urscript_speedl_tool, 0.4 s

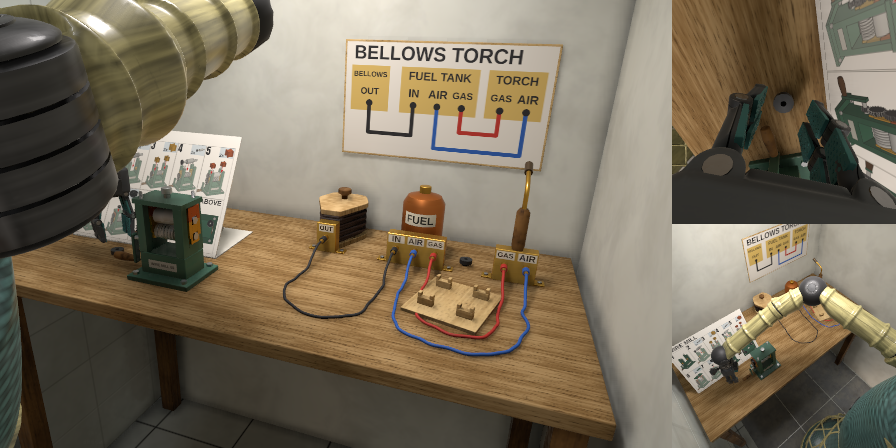R -503 409 1059, 1 100 0, 75 -1 66, 50. Base. Camera 474, 1 34 94, 100 -3 0

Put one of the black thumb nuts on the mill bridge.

speedl(in_tool([-0.004, -0.002, 0.090, 0.00, 0.00, 0.00]), a=5)
rq_move(140)
set_base([0.000, 0.000, 0.000])
